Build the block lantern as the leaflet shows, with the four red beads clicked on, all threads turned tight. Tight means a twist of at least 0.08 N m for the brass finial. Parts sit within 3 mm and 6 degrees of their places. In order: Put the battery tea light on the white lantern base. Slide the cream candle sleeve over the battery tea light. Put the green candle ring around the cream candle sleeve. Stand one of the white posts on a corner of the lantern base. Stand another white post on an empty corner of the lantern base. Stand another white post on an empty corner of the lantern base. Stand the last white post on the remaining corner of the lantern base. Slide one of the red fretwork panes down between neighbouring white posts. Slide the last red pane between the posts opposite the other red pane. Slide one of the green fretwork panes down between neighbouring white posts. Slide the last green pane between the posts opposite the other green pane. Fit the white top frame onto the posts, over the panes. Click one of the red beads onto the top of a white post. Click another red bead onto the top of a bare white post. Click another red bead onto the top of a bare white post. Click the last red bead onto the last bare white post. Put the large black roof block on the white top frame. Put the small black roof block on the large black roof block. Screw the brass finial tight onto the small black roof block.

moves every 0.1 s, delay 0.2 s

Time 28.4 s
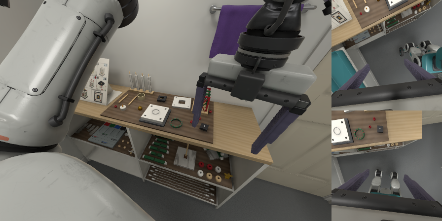C539 R534559294500600500583500444128e587502242 L404546312500600500583500444128e477492309 E534539

hold
R500497500 L500497500
R500490500e500491500 L500490500e500491500
R500482500e500482500 L500482500e500482500
R500478500e500478500 L500478500e500478500
R500479500e500479500 L500479500e500479500
R500483500e501481500 L500483500e500481501
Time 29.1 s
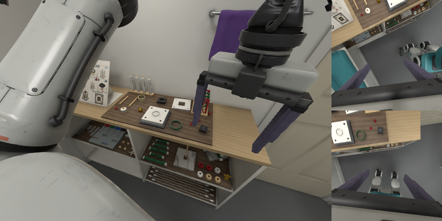C539 R534558294500600500583500444128e587503242 L404545312500600500583500444128e477493309 E534539

R500491500e501489500 L500491500e500488501
hold
hold
hold
hold
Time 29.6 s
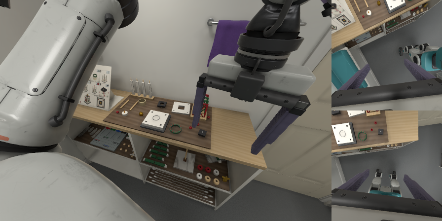C539 R534559294500600500583500444128e587502242 L404546312500600500583500444128e477492309 E534539

hold
B500500503
B500500510
B500500520
R499500500 B500500530
L499500499 B500500539
